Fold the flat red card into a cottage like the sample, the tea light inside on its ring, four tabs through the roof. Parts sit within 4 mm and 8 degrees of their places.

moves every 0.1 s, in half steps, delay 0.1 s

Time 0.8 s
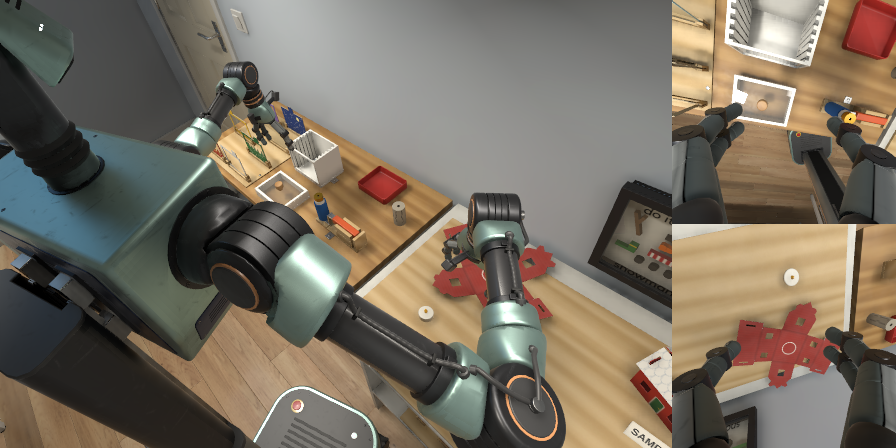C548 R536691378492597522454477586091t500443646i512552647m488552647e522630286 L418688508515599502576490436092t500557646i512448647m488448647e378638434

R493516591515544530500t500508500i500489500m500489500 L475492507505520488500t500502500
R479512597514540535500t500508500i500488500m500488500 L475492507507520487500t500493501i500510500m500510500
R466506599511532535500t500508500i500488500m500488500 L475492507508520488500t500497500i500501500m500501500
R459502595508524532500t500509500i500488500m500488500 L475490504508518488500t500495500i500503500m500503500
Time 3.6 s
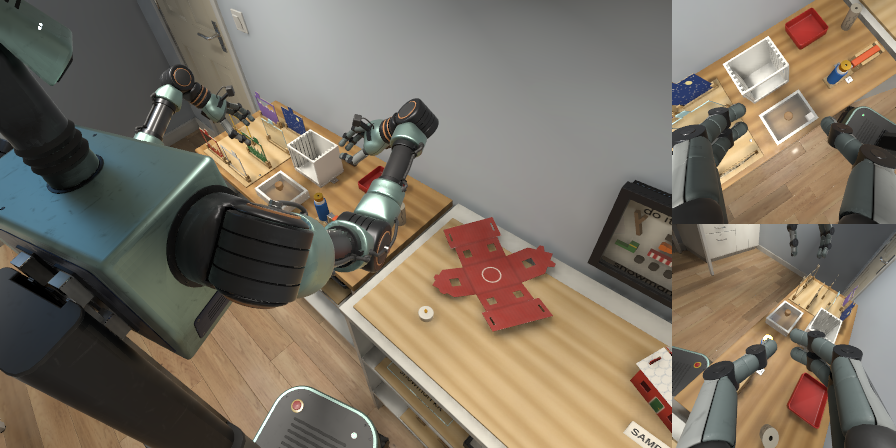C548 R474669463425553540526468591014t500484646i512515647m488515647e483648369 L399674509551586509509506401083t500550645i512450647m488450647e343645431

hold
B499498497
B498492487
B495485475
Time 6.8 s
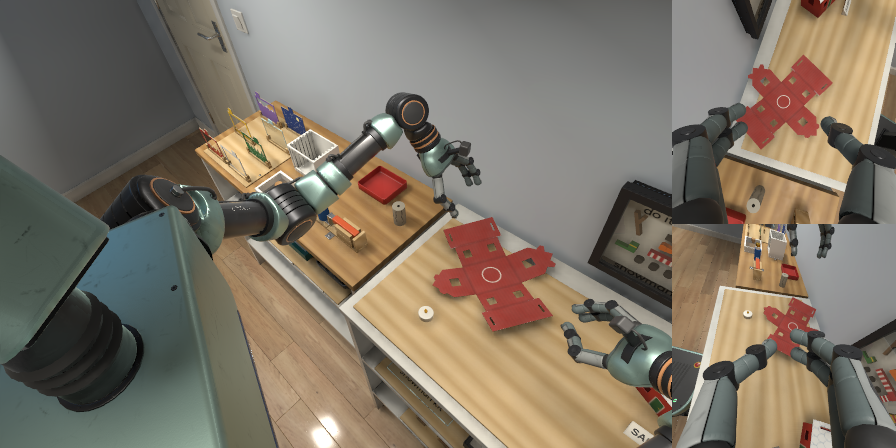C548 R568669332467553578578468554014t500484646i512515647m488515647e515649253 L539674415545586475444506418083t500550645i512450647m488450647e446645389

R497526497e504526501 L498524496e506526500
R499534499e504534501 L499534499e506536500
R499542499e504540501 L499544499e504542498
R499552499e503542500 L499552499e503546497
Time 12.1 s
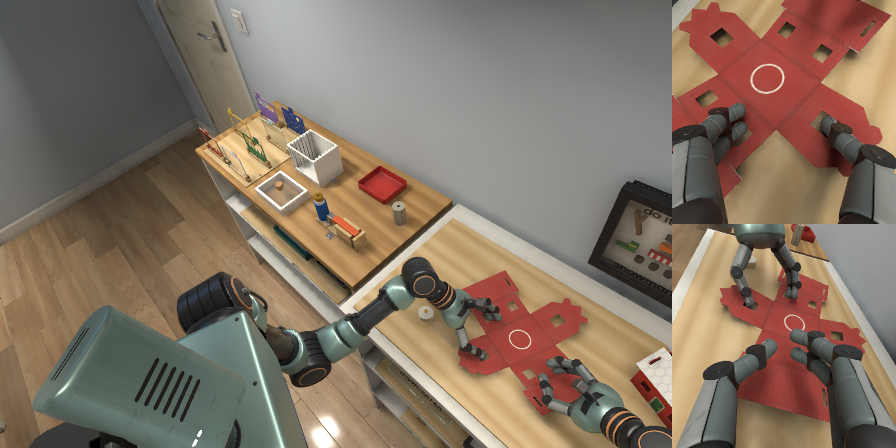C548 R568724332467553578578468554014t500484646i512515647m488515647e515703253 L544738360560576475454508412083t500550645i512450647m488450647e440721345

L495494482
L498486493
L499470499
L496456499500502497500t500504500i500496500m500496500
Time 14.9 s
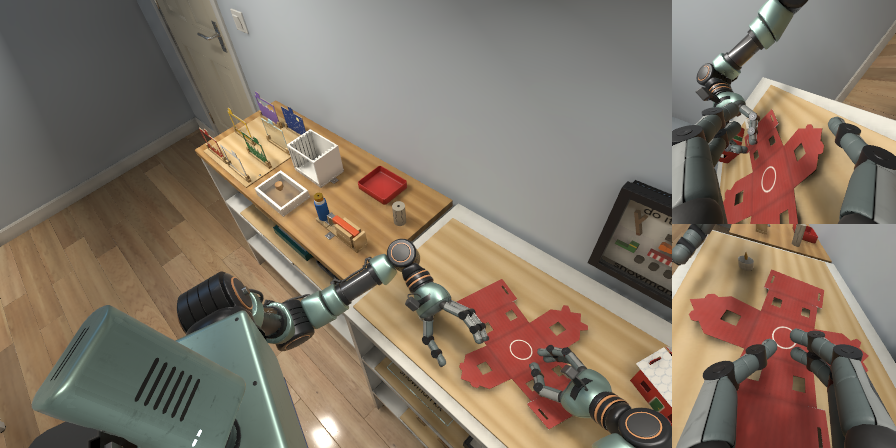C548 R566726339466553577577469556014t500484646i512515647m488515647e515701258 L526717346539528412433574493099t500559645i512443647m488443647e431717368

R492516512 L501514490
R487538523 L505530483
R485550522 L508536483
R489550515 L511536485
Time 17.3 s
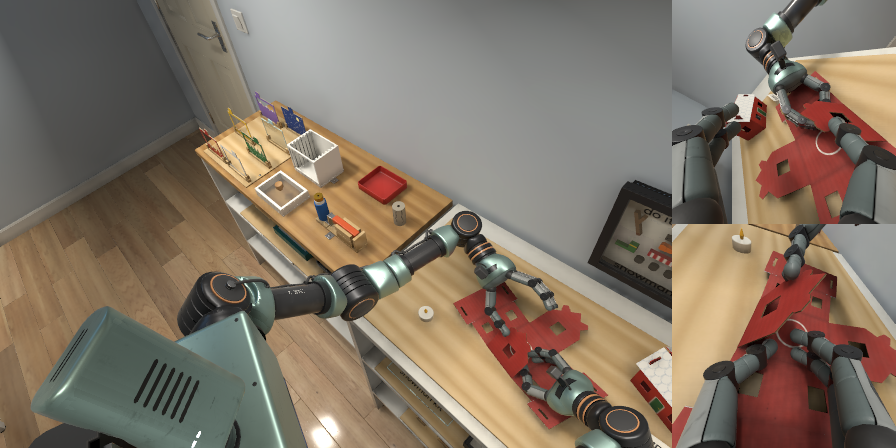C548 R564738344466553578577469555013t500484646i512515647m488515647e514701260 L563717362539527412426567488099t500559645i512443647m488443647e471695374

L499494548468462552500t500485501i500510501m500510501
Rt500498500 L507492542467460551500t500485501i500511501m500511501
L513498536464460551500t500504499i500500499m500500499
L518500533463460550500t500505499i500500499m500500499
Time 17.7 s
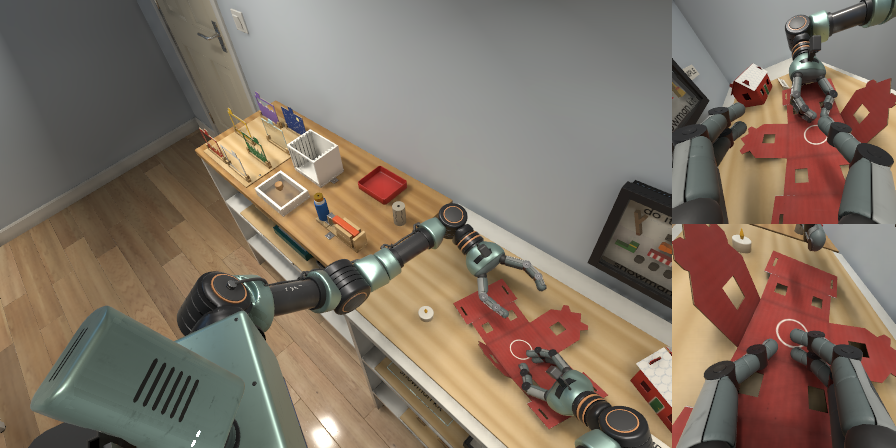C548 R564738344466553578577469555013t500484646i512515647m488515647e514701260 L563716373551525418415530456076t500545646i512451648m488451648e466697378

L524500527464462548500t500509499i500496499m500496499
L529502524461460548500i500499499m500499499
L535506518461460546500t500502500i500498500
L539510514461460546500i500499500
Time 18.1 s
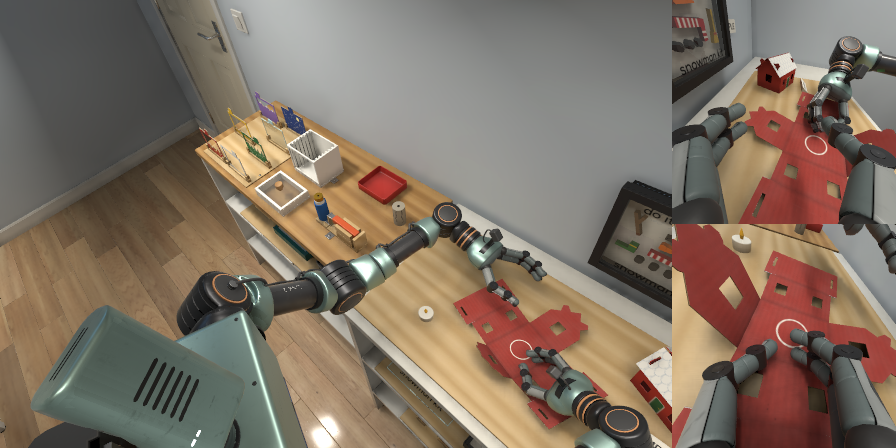C548 R564738344466553578577469555013t500484645i512515647m488515647e514701260 L569717380565525428429484431085t500552646i512450647m488450647e464698378

Rt500498501 L547512508459460544500
L552516502459460544500
L562524489458460543500
L571528479458460540500
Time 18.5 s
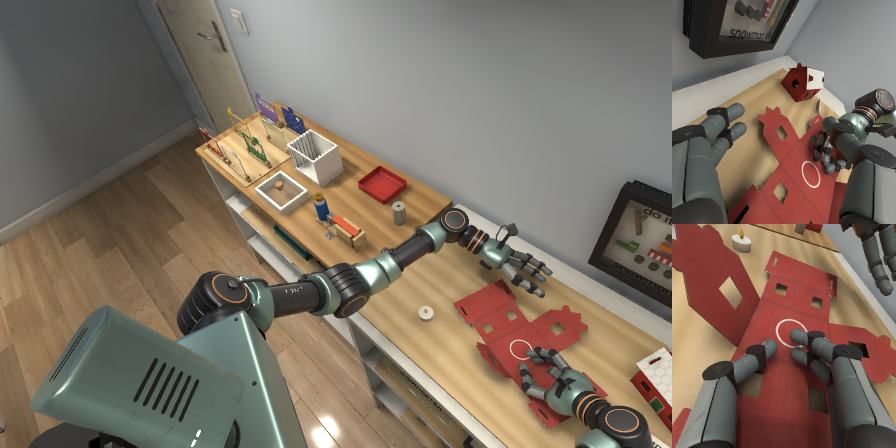C548 R564738344466553578577469555013t500484645i512515647m488515647e514701260 L579720382575529441463444426086t500552646i512449647m488450646e467698375

L567530469466470531500
L554526468477480519500
L529516480488490510500
L507504493
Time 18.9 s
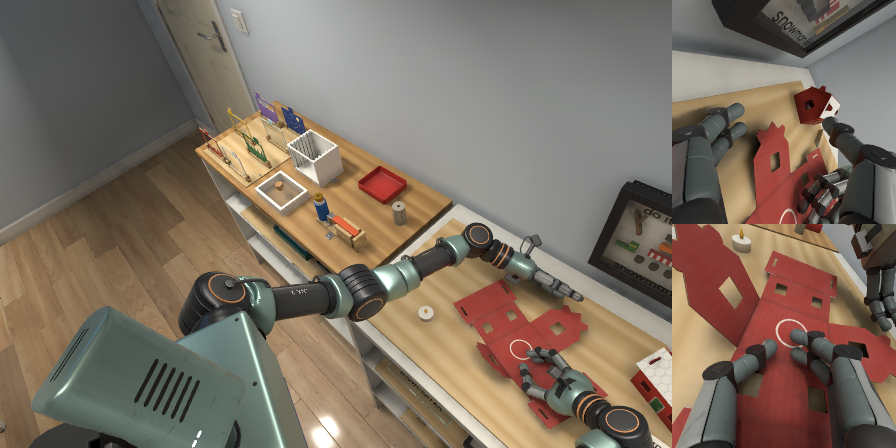C548 R564738344466553578577469555014t500484645i512515647m488515647e514701260 L593727377580534450495421439086t500552646i512449647m488449646e477692370

hold
Rt500498502
hold
hold
hold
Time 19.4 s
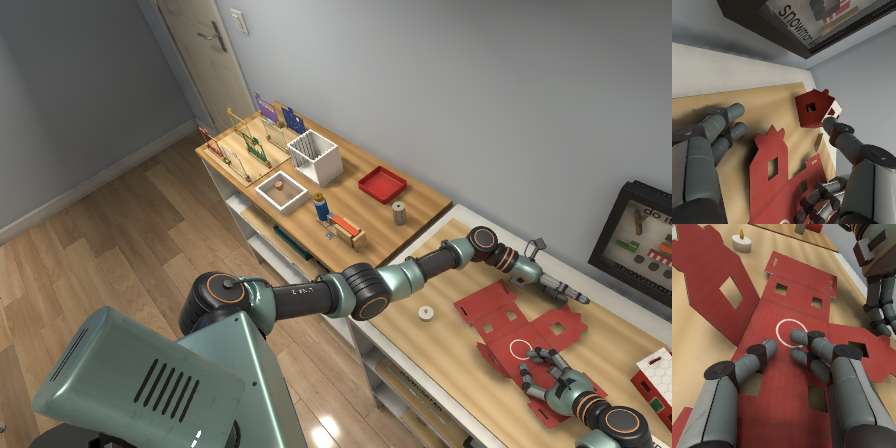C548 R564738344466553578577469555013t500484646i512515647m488515647e514701260 L594727376580534451497420440086t500552646i512449647m488449646e478691369

R499504499 L496496499
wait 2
Rt500497500
hold
L499498483
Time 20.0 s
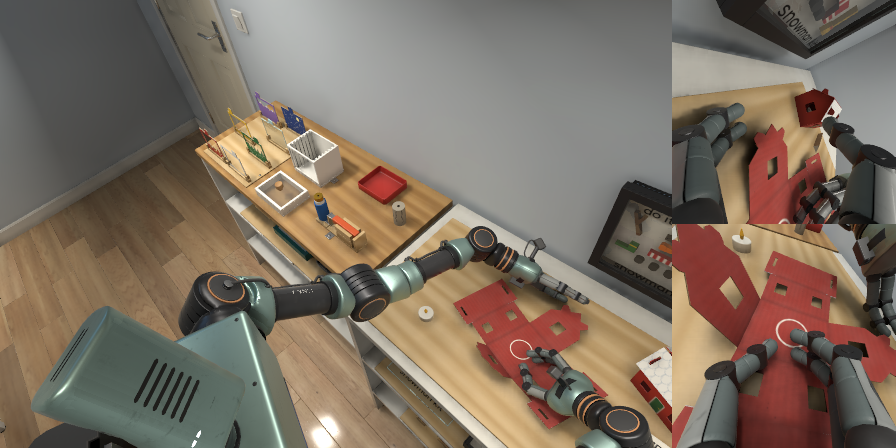C548 R564738344466553578577469555013t500484646i512515647m488515647e514701260 L594727376580534451497420440086t500552646i512449647m488449646e478691369

L501502452
L496494442499500501500
L490474455496502504500
L480454474493508505500
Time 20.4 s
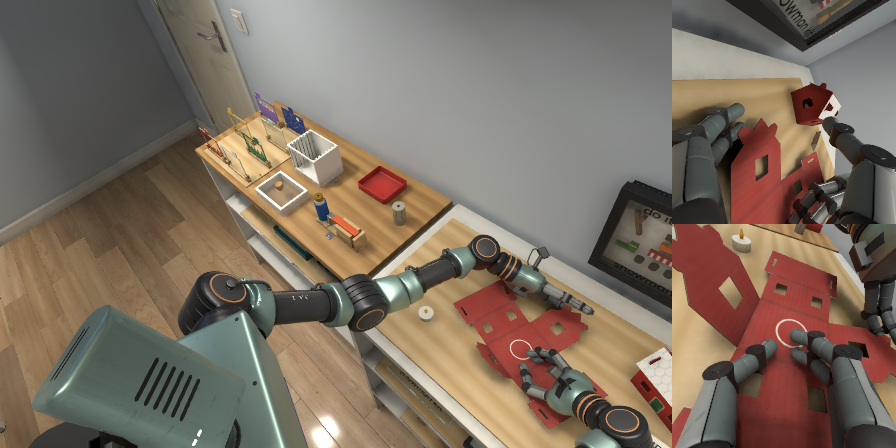C548 R564738344466553578577469555014t500484645i512515647m488515647e514701260 L594727369580534450497420440086t500552646i512449647m488449646e475696365

L469444480490516505500
L458444481489522506500
L451452479489528509500
L444464478491532510500m500501501
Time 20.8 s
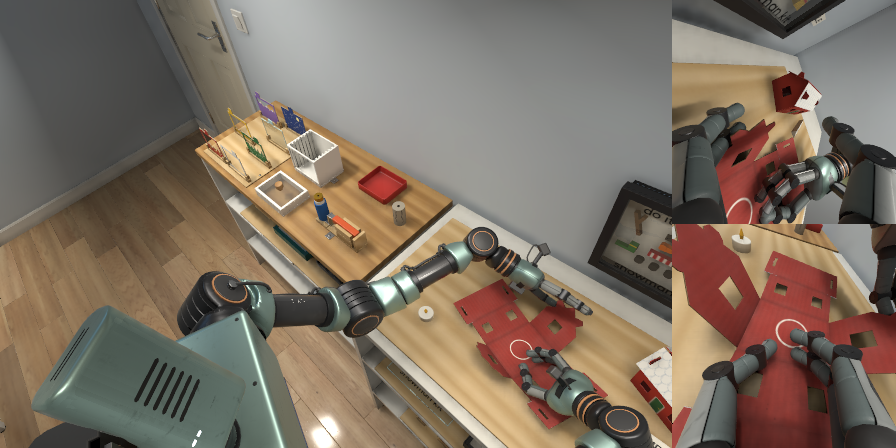C548 R564738344466553578577469555014t500484645i512515647m488515647e514701260 L588717364573534441495416445086t500552646i512449647m488449646e473699365

L440474477491534510500
L443490480491532510500
L447500481491528510500
L456508486493522510500
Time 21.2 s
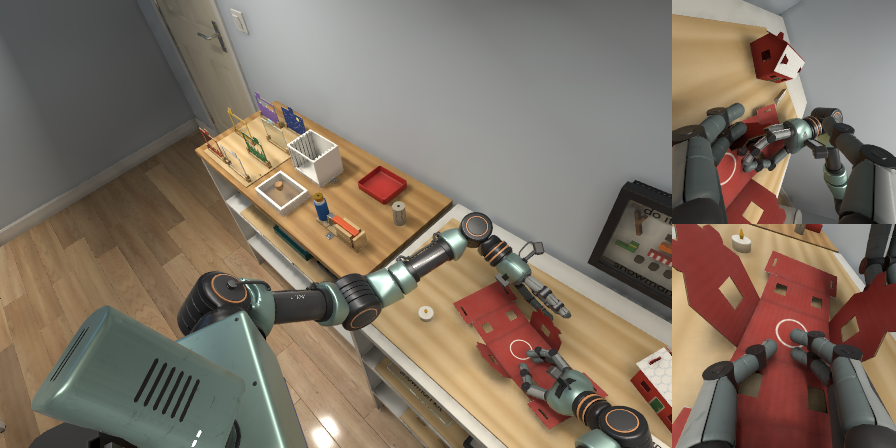C548 R564738344466553578577469555014t500484645i512515647m488515647e514701260 L576712359555535424490412453086t500552646i512449647m488449647e472697368

L466512496495514512500
L477510514493510513500
L485506535491508516500
L477498552495504520500t500499500
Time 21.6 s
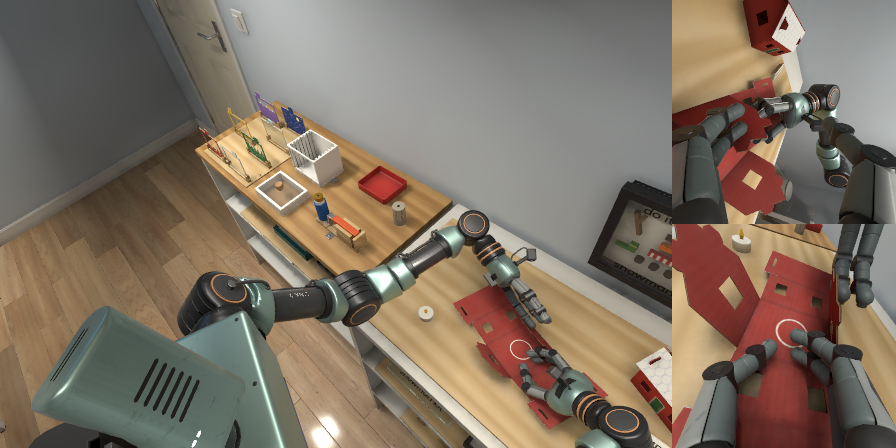C548 R564738344466553578577469555013t500484645i512515647m488515647e514701260 L568714358542534416492409459086t500552646i512449647m488450647e472696370

Ri500501500 L456492563502498521500t500492500i500505500m500504500
R499498499 L442490572508494521500t500485500i500511500m500510500
R497488497 L439494572508494518500t500477498i500518499m500517499
R492482517503500500500 L445504572506494517500t500502500i500502500m500501500
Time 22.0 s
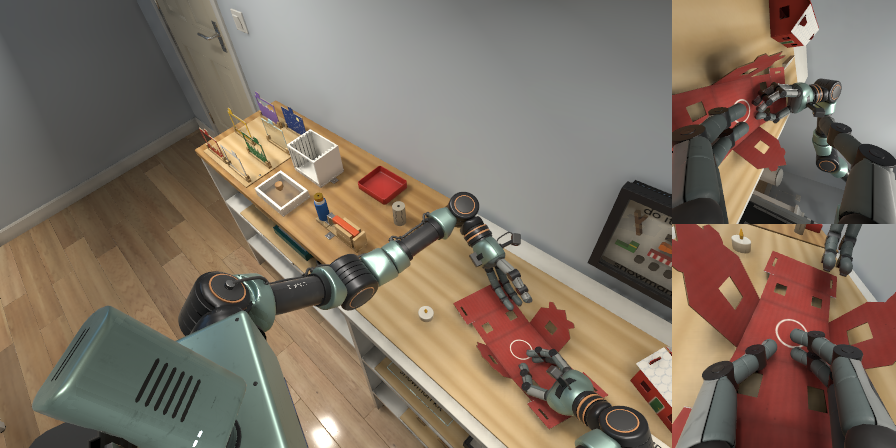C548 R564738344466553578577469555014t500484645i512515647m488515647e514701260 L560713372537540416506409459076t500546646i512453647m488454647e470692379

R485484549509500502500t500501501 L447514573506496514500t500504500i500501500m500500499
R480492569512500505500t500502500 L449528570506498511500t500506500i500498500m500498499
R482502564512500505500 L457544564505498510500m500501500
R486512542t500501499 L472556542503498506500t500499500m500501500
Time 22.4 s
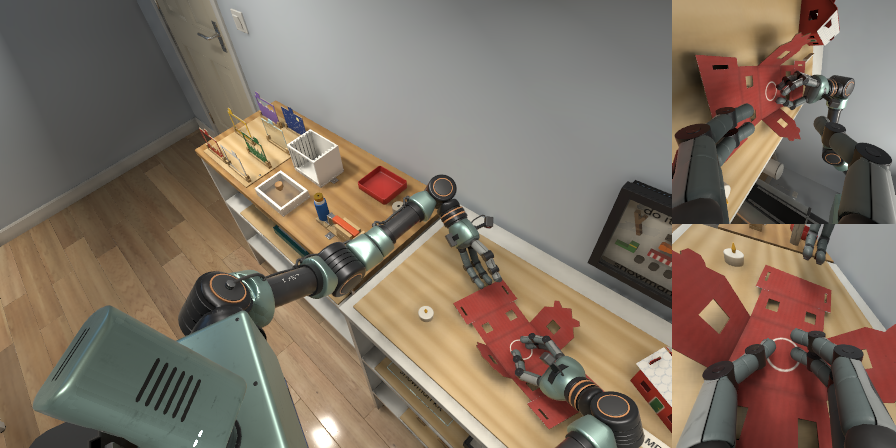C548 R562736353465549580578468554015t500483646i512515647m488515647e514698265 L549717388535548420517412455067t500542646i512459647m488459646e464691387

R494516516503500500500 L488558513
R497512500 L501548484501500501500
L511526464
L517508458
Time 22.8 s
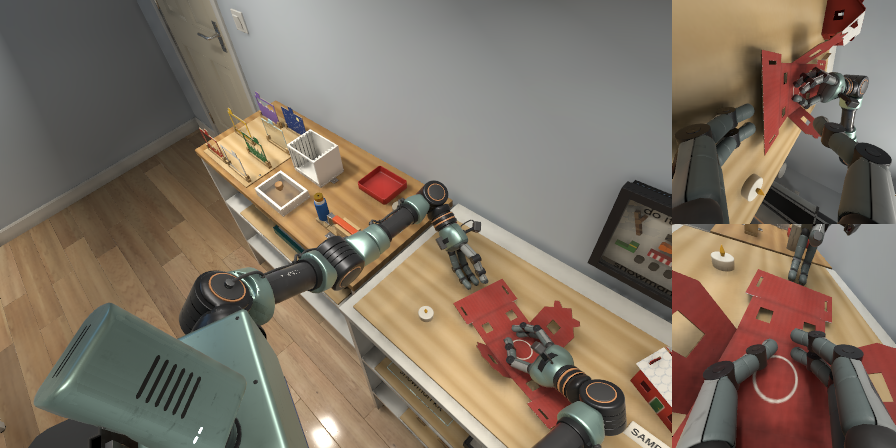C548 R560738359464545582578467553013t500484645i512515647m488515647e516694268 L545729393534549420520413455065t500541645i512460646m488460647e465689388

L517496458
L513478465
L508456477
L508436480
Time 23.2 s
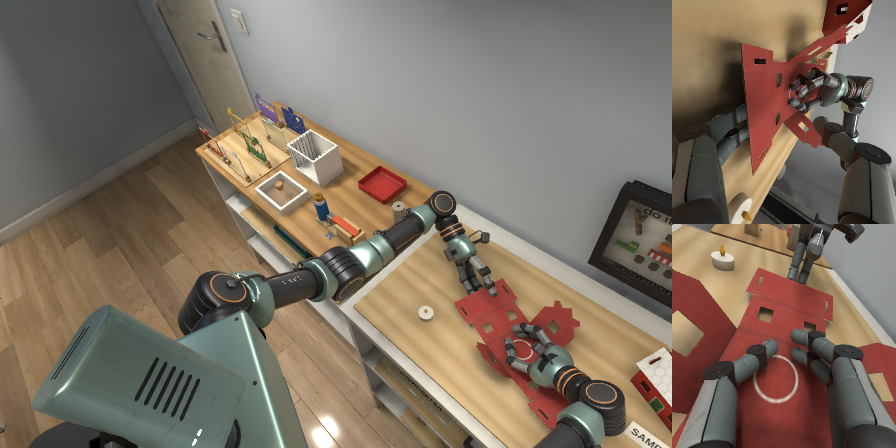C548 R560739359464545582578467553013t500485645i512515647m488515647e516694268 L549729385534550421520413454065t500542645i512460646m488460646e465693384

Rt500498501 L511430470
L518430454
L524436441
L527448432
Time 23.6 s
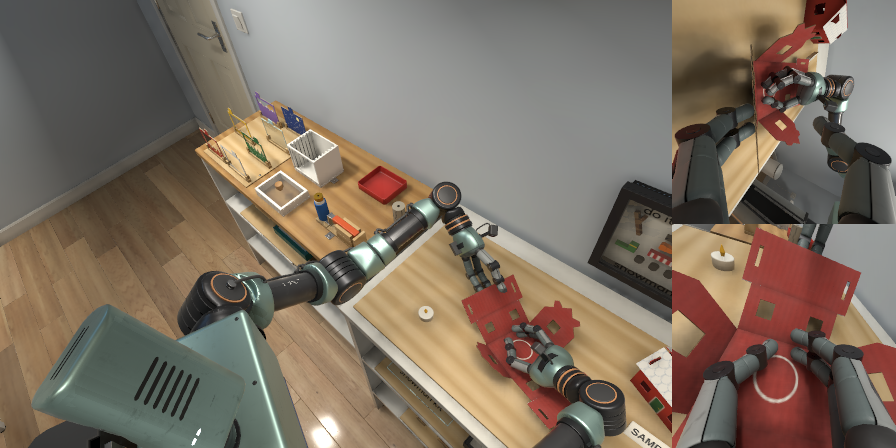C548 R560739359464545582578467553013t500485645i512515647m488515647e516694268 L551715379534550421520414454065t500542645i512460646m488460646e465695382

Rt500498501 L528460431
L527476435
L524484438
L522498447
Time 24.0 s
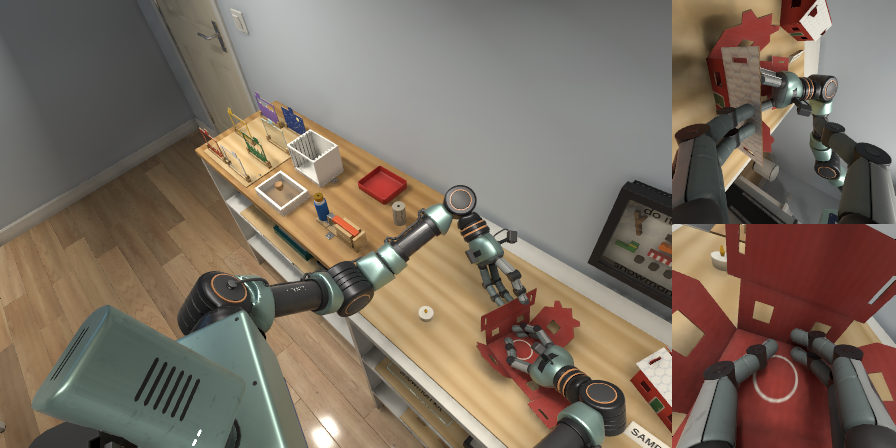C548 R560738359464545582578467553013t500484645i512515647m488515647e516694268 L557707365534550421520414454065t500542645i512460646m488460646e469696375

Rt500498501 L518506454
L513510465
Rt500497501 L509512476
L505508486i500501500
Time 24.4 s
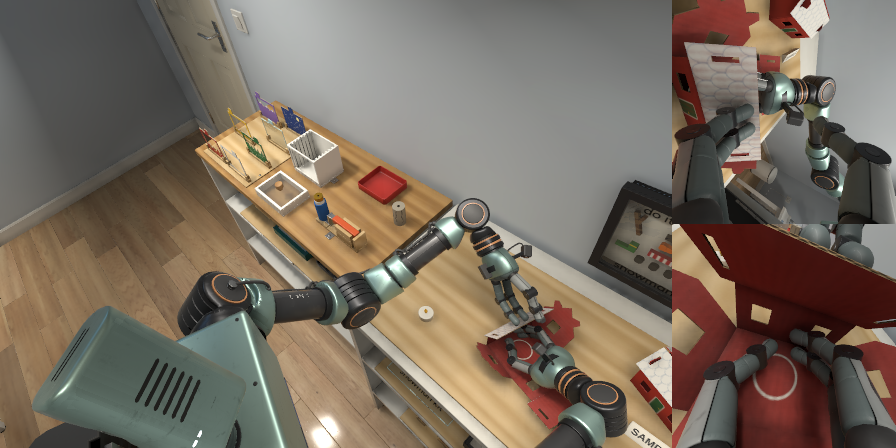C548 R560738359464545582578467552013t500484646i512514646m488515647e516694268 L562707355534550421520414454065t500542645i512459646m488459646e472698368

L501504493
hold
hold
hold
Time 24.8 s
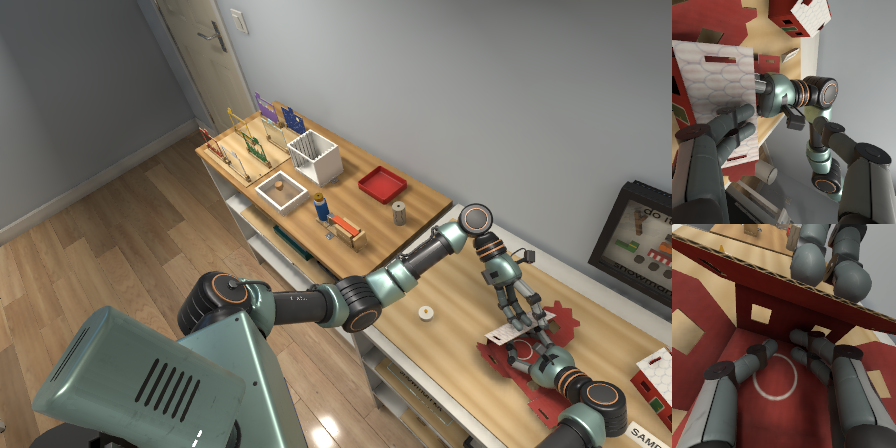C548 R560738359464545582578467552013t500484646i512514646m488515647e516694268 L562709354534550421520414454065t500542645i512460646m488460646e472698367

Ri500502501 L486488528t500498500i500502500m500501500
L473478556
L464470578m500501500
R496500496t500495501i500501500m500502500 L455472584503500500500t500498500m500502500
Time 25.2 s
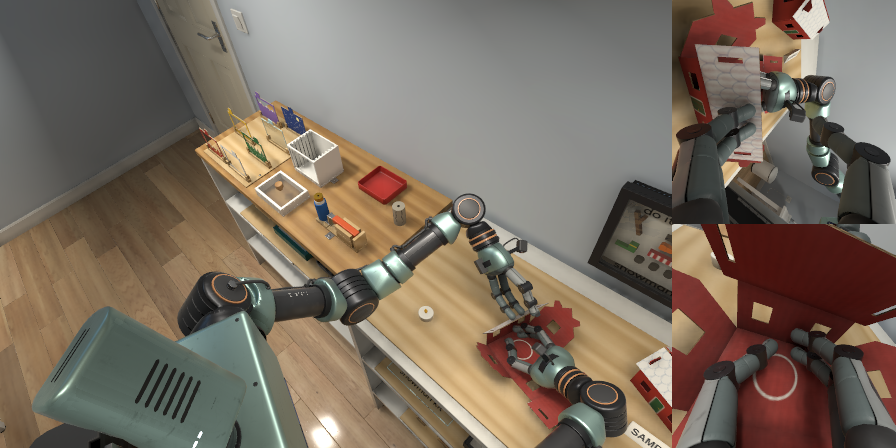C548 R560738359464545582578467553013t500485645i512516647m488515647e516694268 L559706361534550421520414454062t500540646i512461646m488460646e470697371

R500486492497502503500t500494501 L438484571520508493500i500501500
R503472481495504509500t500492501i500502500m500504500 L417496552541516488500i500502500m500502500
R510468471492508514500t500494500i500505500m500505500 L409504534550520487500t500498500i500503500m500503500
R512476460490512520500t500499499i500504499 L410508524552522488500i500501500m500501500
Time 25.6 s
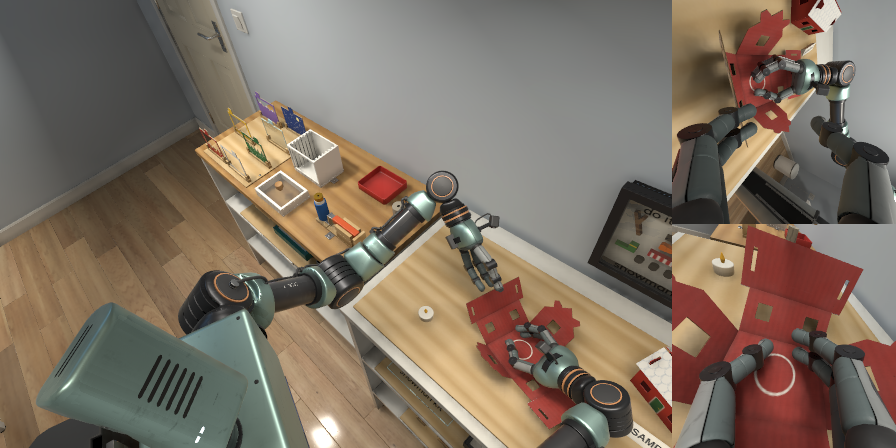C548 R561735357464546581581472552022t500478646i512517647m488517647e515695267 L544704376532563430511424436060t500539646i512462646m488462646e462697381

R516484455488514522500t500496499i500508499m500507499 L416516515552522488500t500498500i500502500m500502500
R521492454490514523500t500499500i500504500m500504500 L416522512553522486500t500498500
R521498451490512523500t500491500i500510500m500510500 L417524508553522486500i500502500m500502500
R518502451491510519500t500496500i500504500m500504500 L418528504552522488500t500498500
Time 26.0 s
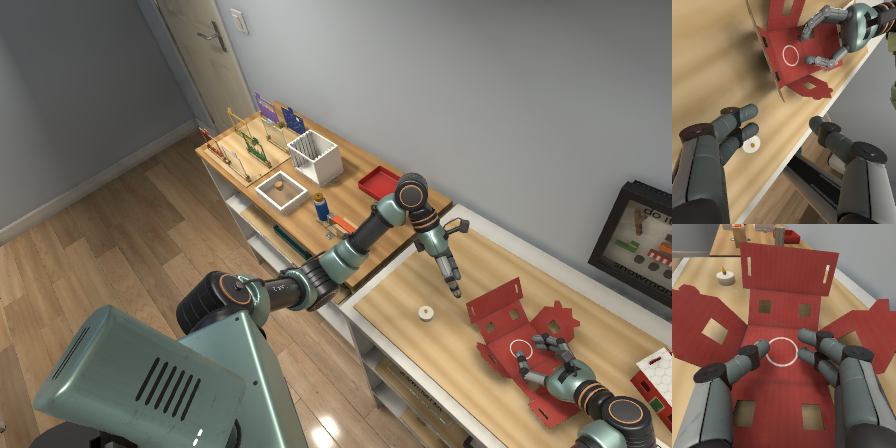C548 R565733348465547581589490545031t500475646i512523646m488523647e516698262 L526709381531583454493453412056t500537646i512464646m488464646e448703385

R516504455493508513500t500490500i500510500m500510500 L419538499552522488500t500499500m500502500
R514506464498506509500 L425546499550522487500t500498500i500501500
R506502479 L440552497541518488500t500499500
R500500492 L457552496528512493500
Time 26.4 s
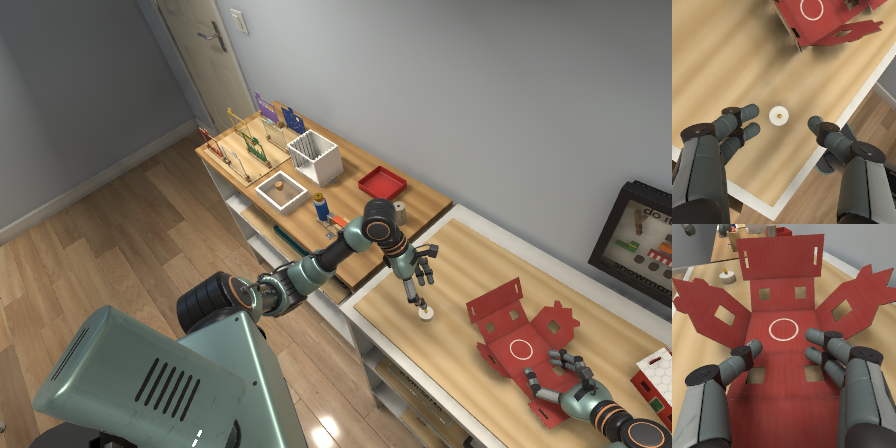C548 R569734339465547581592500540049t500466646i512532647m488532647e518699257 L510718382535592482476491403053t500535646i512465647m488465647e427708385

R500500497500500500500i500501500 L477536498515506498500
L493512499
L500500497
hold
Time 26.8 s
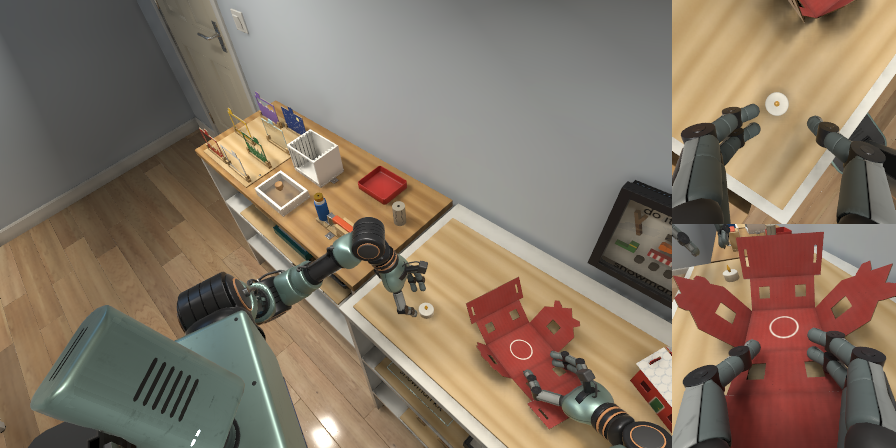C548 R569734339465547581592500540052t500465646i512534647m488534647e518699257 L506724382536593490472500404052t500535646i512465647m488466647e417711382

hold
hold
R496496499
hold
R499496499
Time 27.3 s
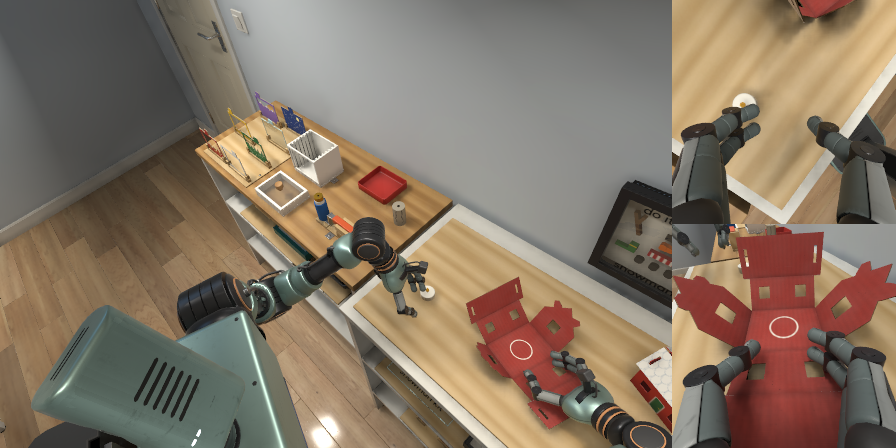C548 R569734339465547581592500540052t500465646i512534647m488534647e518699257 L506724382536593490472500404052t500535646i512465647m488466647e417711382

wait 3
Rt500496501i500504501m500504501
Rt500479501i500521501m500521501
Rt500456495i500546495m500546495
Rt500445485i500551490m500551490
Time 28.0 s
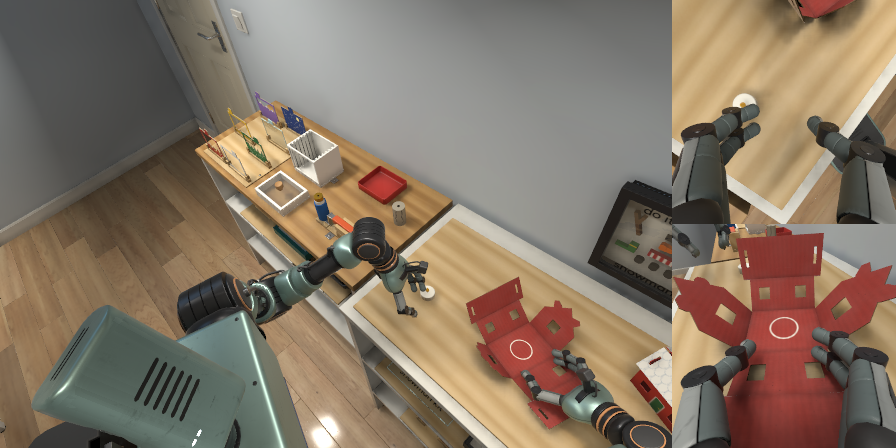C548 R569734339465547581592500540073t500454647i512544648m488544648e518699257 L506724382536593490472500404052t500535646i512465647m488466647e417711382

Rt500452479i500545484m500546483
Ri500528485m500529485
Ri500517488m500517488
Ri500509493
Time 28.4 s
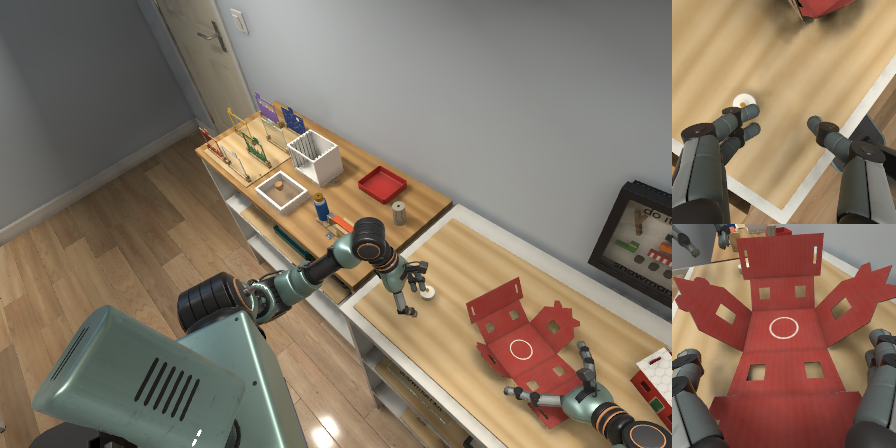C548 R569734339465547581592500540126t500404631i512596633m488597633e518699257 L506724382536593490472500404052t500535646i512465647m488466647e417711382

Rt500495495
hold
L505500521500516500500
L514500556500540500500
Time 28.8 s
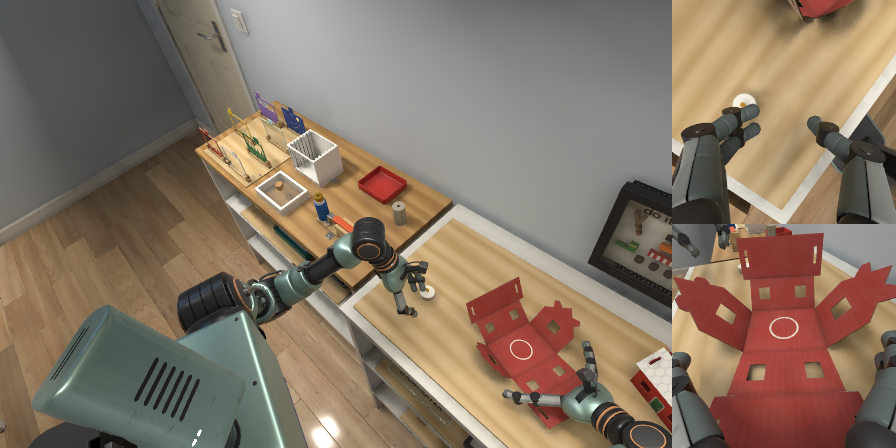C548 R569734339465547581592500540126t500398626i512601630m488601630e518699257 L506724382535593489471500404052t500535646i512465647m488466647e417711382

L520506576500554500500
L526516575499556499500i500501500m500501500
L522526550499542499500
L516534515501522499500t500499500
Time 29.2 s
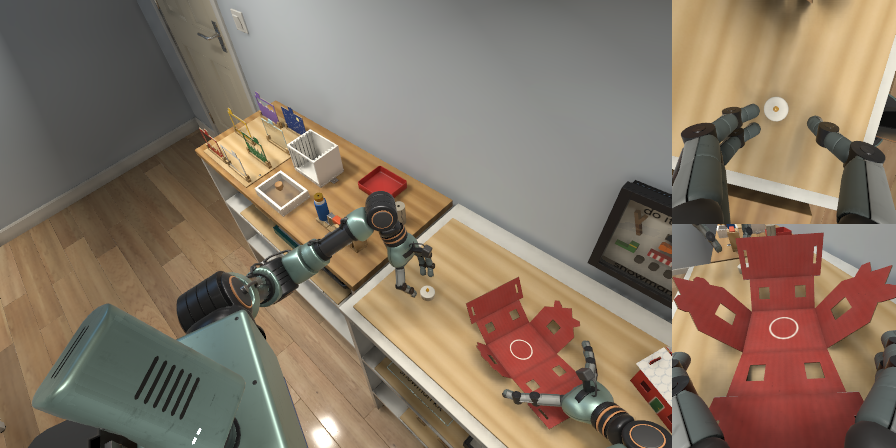C548 R569734339465547581592500540126t500398626i512601630m488601630e518699257 L511727397529593476438499422052t500535646i512466647m488466647e422704391

L511538491i500501500m500501500
R496496496 L511538485
L509532487t500498500i500502500m500502500
L505524491t500494499i500504499m500504499
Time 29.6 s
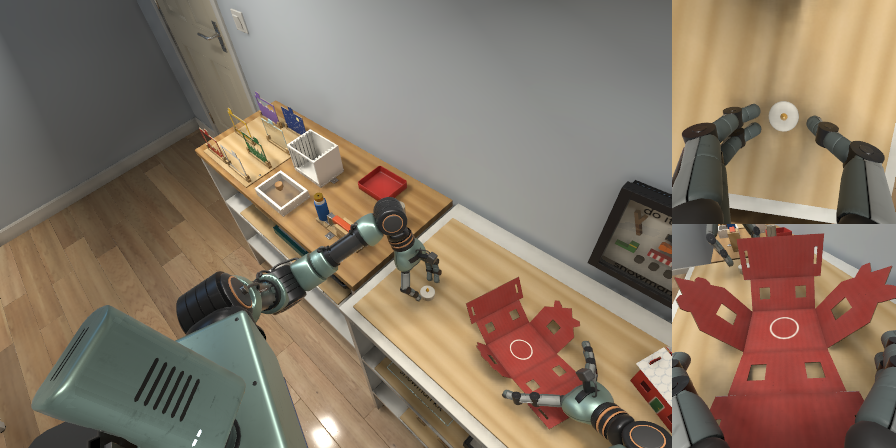C548 R569734339465547581592500540126t500398626i512601630m488601630e518699257 L514735396528593475433500425051t500534646i512466647m488467647e427707387

L503512494t500492500i500508500m500508500
Lt500488500i500512500m500512500
Li500511500
Lt500495500i500505500m500505500
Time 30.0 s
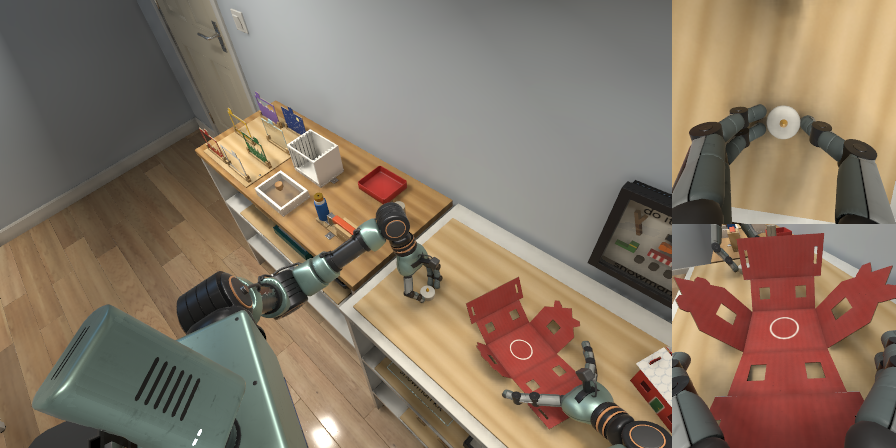C548 R569734339465547581592500540126t500398626i512601630m488601630e518699257 L515738396528593475434500425033t500525646i512475647m488474647e427709384

L499500499i500501500m500501500
Lt500495498i500502499m500503499
Lt500494498i500504499m500504499
Lt500493498i500505499m500505499
L499484499m500506499
L500462497
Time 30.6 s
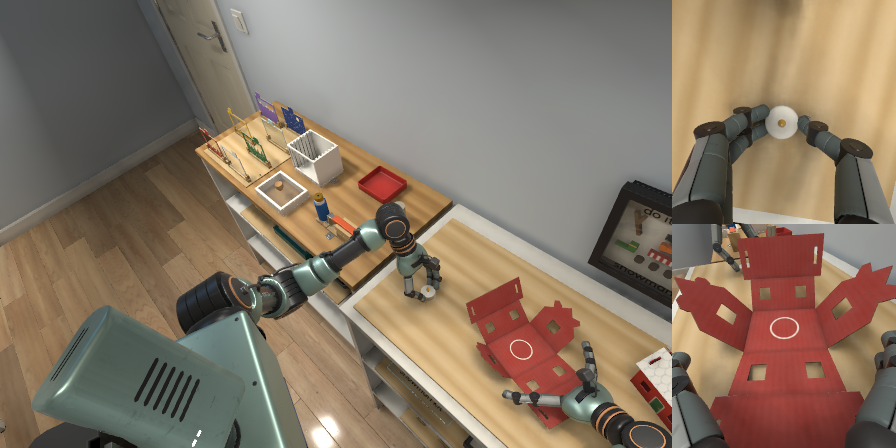C548 R569734339465547581592500540126t500398626i512601630m488601630e518699257 L515738396528593475434500425030t500523645i512476647m488475647e427709384

L508430497497504497500
L515406495496508496500t500495499i500504499m500505499
L528392490493512493500t500496499m500504499
L542398484490518491500
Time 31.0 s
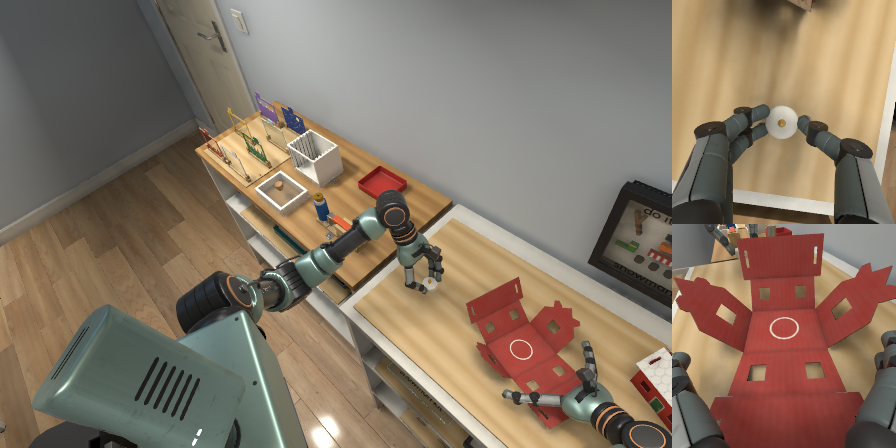C548 R569734339465547581592500540126t500398626i512601630m488601630e518699257 L517725395529592473432500427030t500523646i512476647m488475647e432705388

L558412472487522488500i500503499
L573430459486522482500
L580454446488522481500
L582476437491520483500
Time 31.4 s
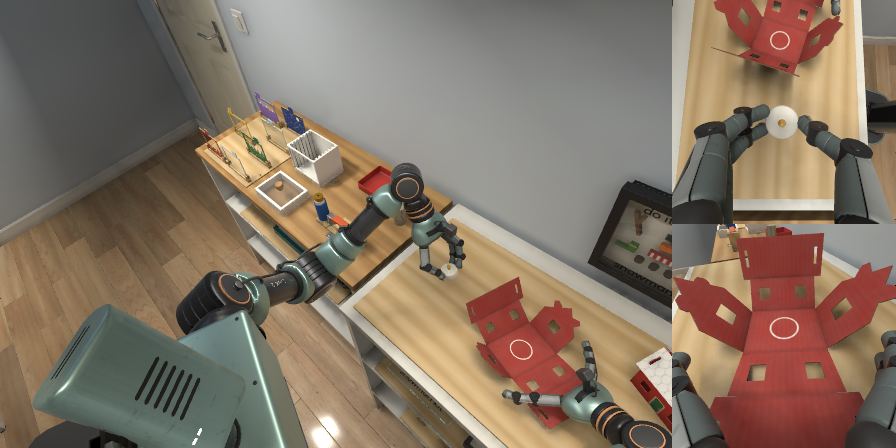C548 R569734339465547581592500540126t500398626i512601630m488601630e518699257 L529706390532586460422501438030t500523646i512476647m488475647e449700388

L580500430497518489500
L576522426503516494500
L569542428507516501500
L562556429513514509500t500495499i500504499
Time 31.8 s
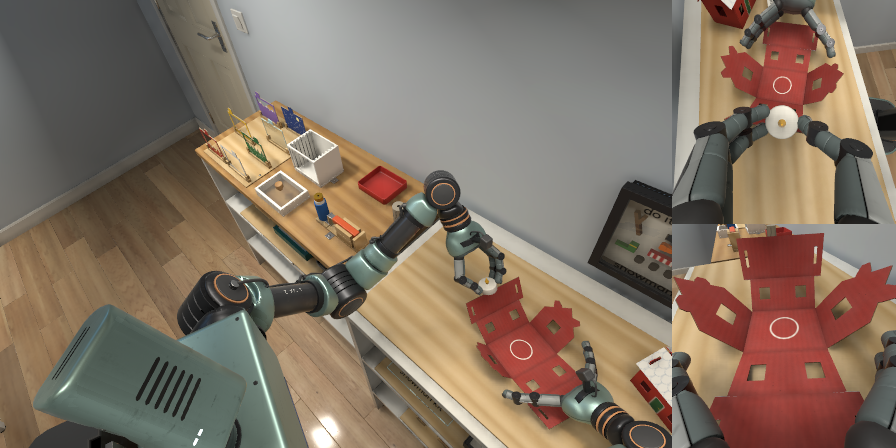C548 R569734339465547581592500540126t500398626i512601630m488601630e518699257 L547706375533582452414505450030t500523646i512476647m488475647e466699374

L552570431518512516500t500494498m500505499
L541582437521510519500i500505499
L529580451519506515500
L517566467514502508500
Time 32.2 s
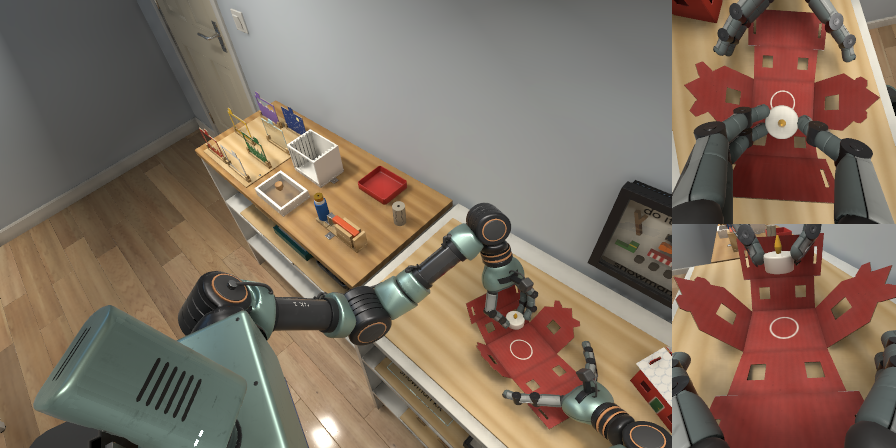C548 R569734339465547581592500540126t500398626i512601630m488601630e518699257 L558721361519589459409500459030t500523646i512476647m488475647e478697357

L506546481509500502500
L501520493t500495499i500504499
Lt500496499i500503499m500504499
hold
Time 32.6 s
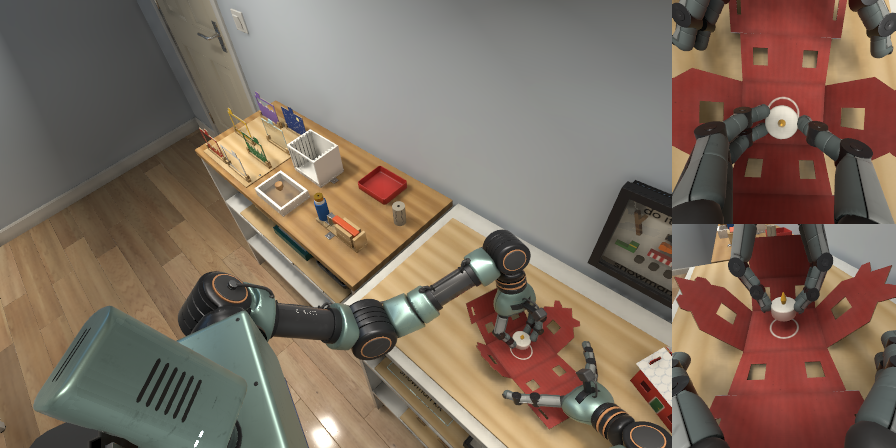C548 R569734339465547581592500540126t500398626i512601630m488601630e518699257 L561732356515593465408500460030t500523645i512476647m488475647e479697351

hold
R497502503499500501500 L498508496
R493510510497502506500 L500522492
R489514517499504507500 L501530490
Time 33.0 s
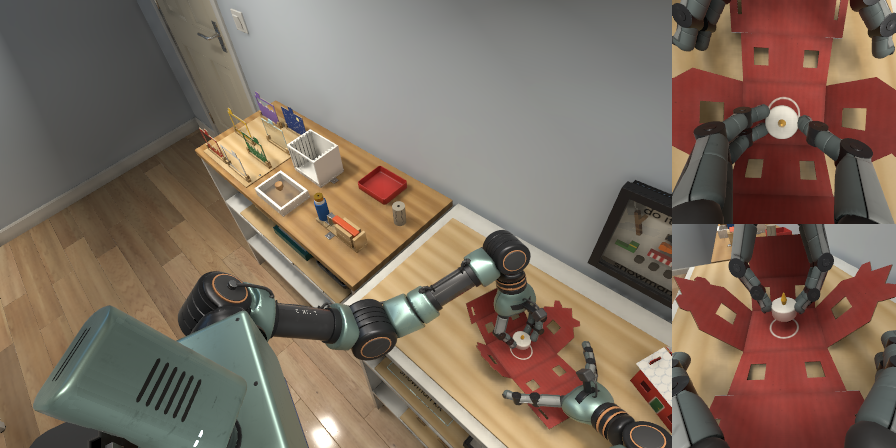C548 R569734339464547581592500540126t500398626i512601630m488601630e518699257 L561732356515593465408500460030t500523646i512476647m488475647e479698351

R487512520500504506500 L501524490
R488508522502502504500 L501512493
R487504523503500503500t500501501i500499501m500499501 L498506496
R489498517t500505504i500494503m500494503
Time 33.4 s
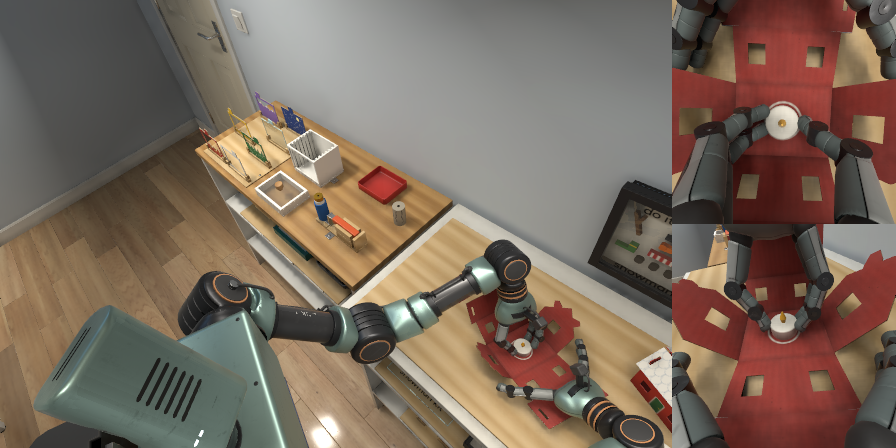C548 R567737344464545582592505538126t500398626i512601630m488601630e518698259 L562738354515593466408500460030t500523646i512477646m488476647e478698349

R493494510503500500500t500506505i500493504m500493504 Lt500495498i500504499
R497490503t500512510i500489507m500489507 Lt500494498m500505499
R499484499503500503500t500502502i500499501m500499501
R497478497504500501500t500502501i500499501m500499501
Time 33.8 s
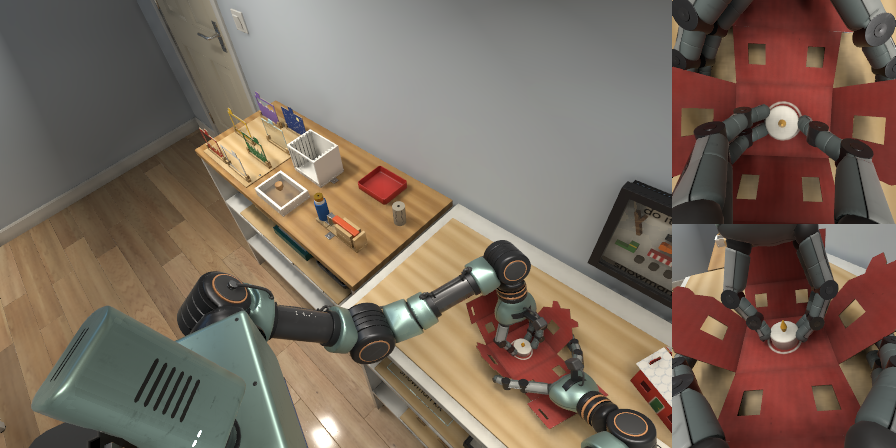C548 R566737346464544582592504538126t500404631i512594634m488594634e518697261 L562738354516593466408501460030t500523645i512477646m488476646e478698349

R499474499506500500500t500502501i500498501m500498501
R499474499507498498500
R499472499506498497500t500503503i500498501m500498501
R497474500506498497500t500510507i500494504m500494504 Lt500497500i500502500m500502500
